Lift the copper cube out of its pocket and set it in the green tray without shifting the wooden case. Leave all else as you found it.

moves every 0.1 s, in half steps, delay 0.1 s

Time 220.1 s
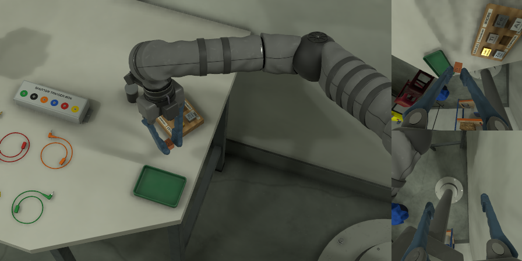C562 R603776447500600500525500597124e669662429 L480840416511595472579508561019e556777440

L477520406
L485524437
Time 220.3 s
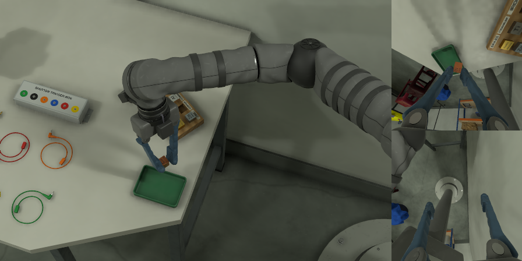C562 R603776447500600500525500597124e669662429 L478842407512595472579508561019e553779437

L491522463
L497516486
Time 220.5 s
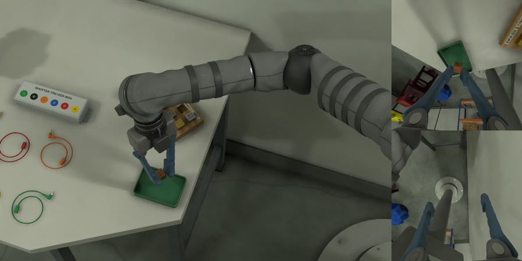C562 R603776447500600500525500597124e669662429 L477845402512595472579508561019e552781435

L498508494
hold
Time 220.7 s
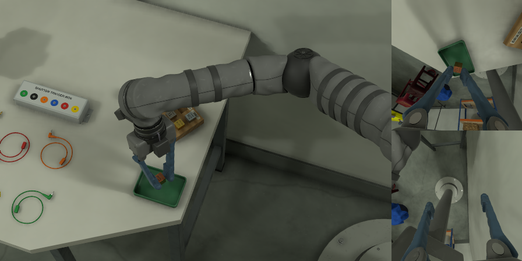C562 R603776447500600500525500597124e668662429 L477846402511595471579509561019e552782435

hold
hold
L500512500
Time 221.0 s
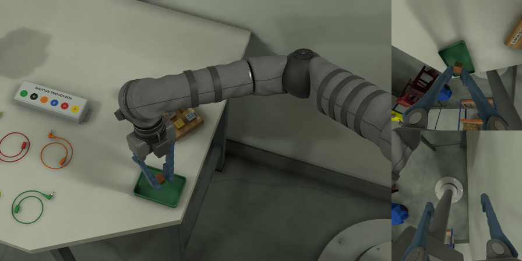C562 R603776447500600500525500597124e668662429 L477846402511595471579509561019e552782435

L500524500
L500530500
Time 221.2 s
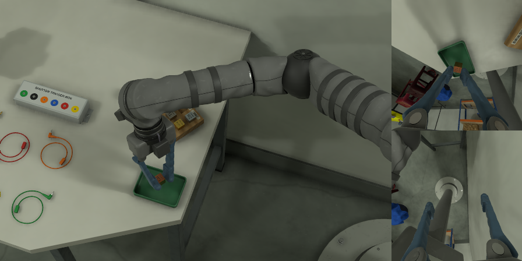C562 R603776447500600500525500597124e668662429 L477848402511595471579509561019e552783434

L500526500
L500518500
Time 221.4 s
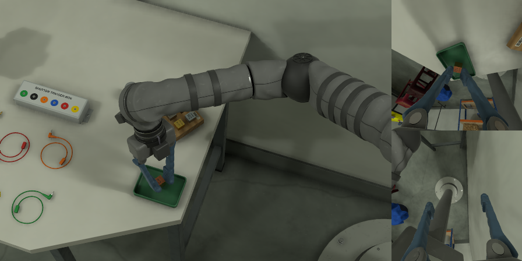C562 R603776447500600500525500597124e668662429 L477850402511595471579509561019e552785433

L500512500
L500506500
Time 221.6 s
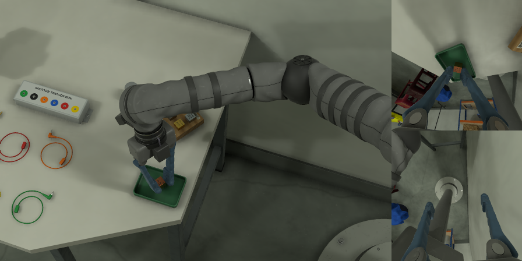C562 R603776447500600500525500597124e668662429 L477851402511595471579509561019e552785433

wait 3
L500502500500500500515
hold
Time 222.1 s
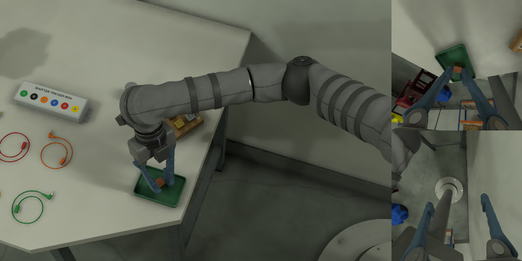C562 R603776447500600500525500597124e668662429 L477852402511595471579509561019e552786433

hold
hold
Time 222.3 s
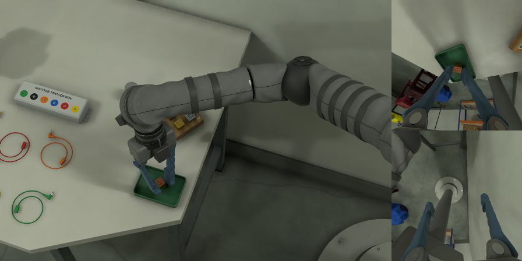C562 R603776447500600500525500597124e668662429 L477852402511595471579509561034e552786433

L500500500500500500504
hold
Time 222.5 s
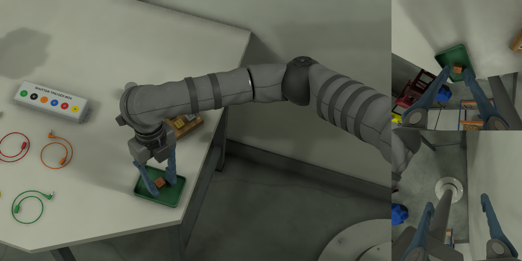C562 R603776447500600500525500597124e668662429 L477852402511595471579509561038e552786433

L500498500500500500507
L500492500
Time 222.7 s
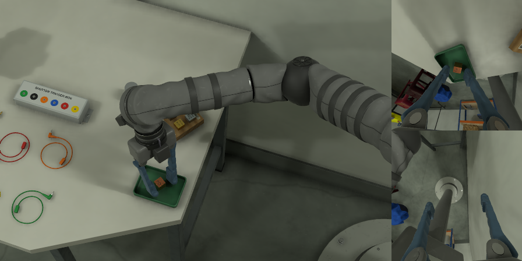C562 R603776447500600500525500597124e668662429 L477852402511595471579509561045e552786433

L500482500500500500525
L500460500e498470516
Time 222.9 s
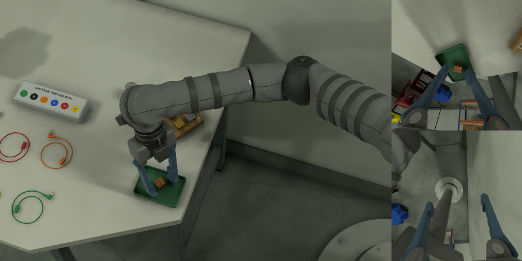C562 R603776447500600500525500597124e668662429 L477851402511595471579509561061e552785433

L500442500500500500539
L501426502
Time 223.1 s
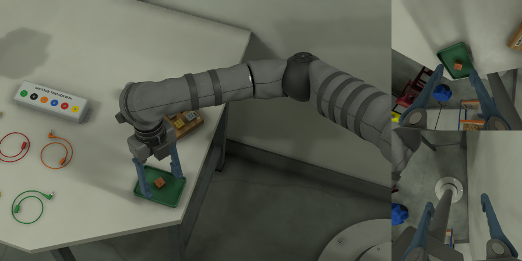C562 R603776447500600500525500597124e668662429 L477846402511595472579509561086e552781435

L500424500499500498538
L500434500
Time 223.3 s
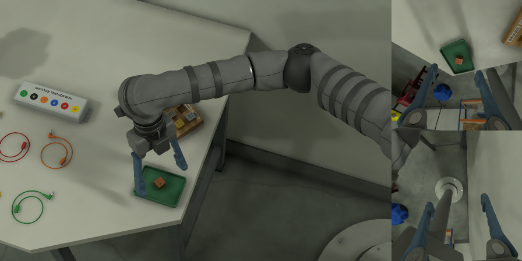C562 R603776447500600500525500597124e668662429 L477839402511595472579509560116e551777437

L500450500
L500470500500500500500
